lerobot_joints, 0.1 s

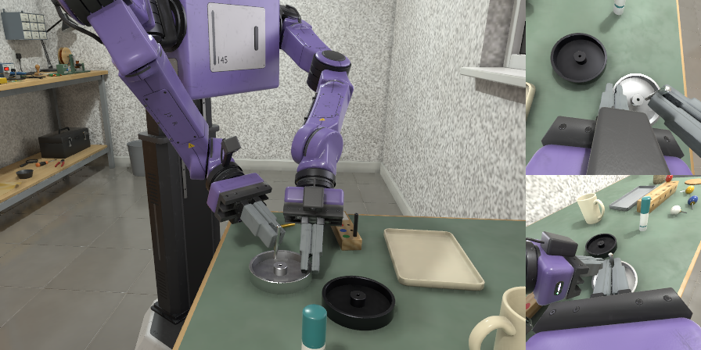R joints 107 46 15 128 -163 -96 -6, 473 -307 71, 90 -20 -39, -21 -98 1, 6. L joints 65 -19 80 44 -106 -35 23, 527 -281 26, 34 -59 -73, -87 -50 0, 5. Torso joints 705. Camera 827 -760 357, -60 73 -31, 77 63 -1
{"right_j1.pos": 107.4, "right_j2.pos": 45.8, "right_j3.pos": 15.0, "right_j4.pos": 128.0, "right_j5.pos": -163.2, "right_j6.pos": -96.4, "right_j7.pos": -5.9, "right_grip.pos": 6, "left_j1.pos": 65.3, "left_j2.pos": -19.3, "left_j3.pos": 80.1, "left_j4.pos": 43.5, "left_j5.pos": -106.5, "left_j6.pos": -34.9, "left_j7.pos": 22.7, "left_grip.pos": 5, "t1.pos": 705.3}

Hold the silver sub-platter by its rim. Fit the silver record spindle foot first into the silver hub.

{"right_j1.pos": 99.1, "right_j2.pos": 41.9, "right_j3.pos": 17.1, "right_j4.pos": 123.2, "right_j5.pos": -163.8, "right_j6.pos": -109.0, "right_j7.pos": 3.7, "right_grip.pos": 0, "left_j1.pos": 65.2, "left_j2.pos": -19.3, "left_j3.pos": 80.6, "left_j4.pos": 43.6, "left_j5.pos": -106.4, "left_j6.pos": -35.1, "left_j7.pos": 22.5, "left_grip.pos": 0, "t1.pos": 703.4}
